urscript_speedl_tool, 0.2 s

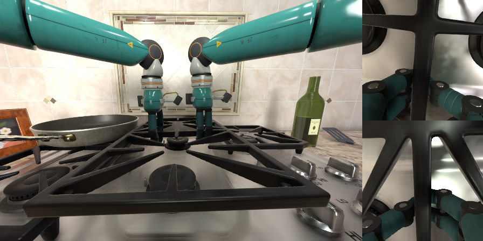R 64 117 358, 4 100 5, 4 5 -100, 0, tips 0 -7 144, 12 5 145, -12 4 145. L -77 124 354, 2 100 4, 4 4 -100, 0, tips 0 5 144, 12 -3 145, -12 -4 145. Base. Head 0 10. Camera 187, 0 18 98, 100 0 0

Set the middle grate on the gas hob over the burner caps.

speedl(in_tool([0.000, 0.000, 0.039, 0.00, 0.00, -0.04]), a=5) # right
rq_move(255) # right
set_thumb([0.000, 0.000, 0.000]) # right
set_index([0.000, 0.000, 0.000]) # right
set_middle([0.000, 0.000, 0.000]) # right
speedl(in_tool([0.000, 0.001, 0.043, 0.02, 0.00, -0.04]), a=5) # left
rq_move(255) # left
set_thumb([0.000, 0.000, 0.000]) # left
set_index([0.000, 0.000, 0.000]) # left
set_middle([0.000, 0.000, 0.000]) # left
set_base([0.000, 0.000, 0.00])
set_head([0.00, 0.00])
